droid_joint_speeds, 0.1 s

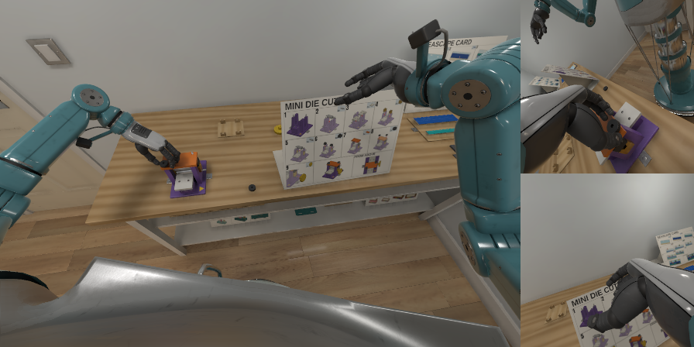R joints 47 29 -23 124 38 -86 85, 520 -119 1222, 28 71 -64, 93 -36 0, 44, tips 15 6 124, 15 87 125, 6 44 74. L joints 36 56 -27 82 98 -88 -77, 428 365 993, -1 -2 -100, -6 100 -2, 36, tips 15 -21 124, 24 -73 126, 6 -72 125. Torso joints 408. Base. Camera 109 11 1454, 57 9 -82, 15 -99 0

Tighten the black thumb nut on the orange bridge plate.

[-0.01, 0.01, 0.01, -0.01, 0.01, 0.01, -0.01, 0.54, 0.000, 0.000, 0.000, 0.000, 0.000, 0.000, 0.000, 0.000, 0.000, 0.20, -0.19, -0.07, -0.25, -0.04, -0.06, 0.06, 0.74, 0.000, 0.000, 0.000, 0.000, 0.000, 0.000, 0.000, 0.000, 0.000, 0.000, 0.000, 0.000, 0.00]
